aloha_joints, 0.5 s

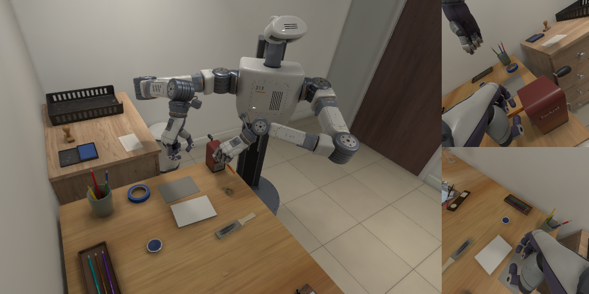R joints 86 66 -65 110 -103 93 -89, 534 -306 169, -1 43 -90, 71 -63 -31, 13, tips 17 27 106, 18 67 108, 6 43 74, -10 40 66, -22 40 59. L joints 75 12 -87 115 49 -59 55, 376 -176 34, -8 -21 -97, -54 83 -13, 7, tips 17 -31 107, 18 -63 108, 7 -43 71, -10 -42 60, -22 -40 56. Torso joints 563. Camera 1222 -166 732, -80 -2 -59, -8 99 7
[1.310, 0.205, -1.514, 2.009, 0.857, -1.028, 0.952, 0.07, 0.017, -0.031, 0.107, 0.018, -0.063, 0.108, 0.007, -0.043, 0.071, -0.010, -0.042, 0.060, -0.022, -0.040, 0.056, 1.499, 1.155, -1.140, 1.923, -1.799, 1.630, -1.557, 0.14, 0.017, 0.027, 0.106, 0.018, 0.067, 0.108, 0.006, 0.043, 0.074, -0.010, 0.040, 0.066, -0.022, 0.040, 0.059, 0.563]

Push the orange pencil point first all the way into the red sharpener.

[1.385, 0.242, -1.442, 2.025, 0.987, -1.056, 0.906, 0.23, 0.016, -0.021, 0.106, 0.016, -0.073, 0.108, 0.007, -0.044, 0.074, -0.010, -0.040, 0.065, -0.022, -0.040, 0.059, 1.499, 1.156, -1.140, 1.923, -1.800, 1.630, -1.556, 0.14, 0.017, 0.027, 0.106, 0.017, 0.067, 0.108, 0.006, 0.043, 0.074, -0.010, 0.040, 0.066, -0.021, 0.040, 0.059, 0.563]
